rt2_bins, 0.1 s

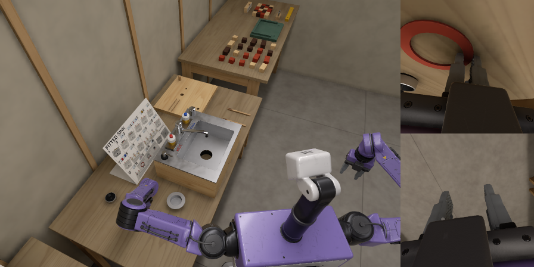R 341 -401 328, 0 0 -100, 59 81 0, 50. L 387 585 17, -11 39 -91, -96 -29 -1, 13. Base. Camera -231 310 1323, 65 -5 -76, -8 -100 0

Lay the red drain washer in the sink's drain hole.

0 128 128 128 128 128 128 121 128 128 134 128 128 128 255 128 128 128
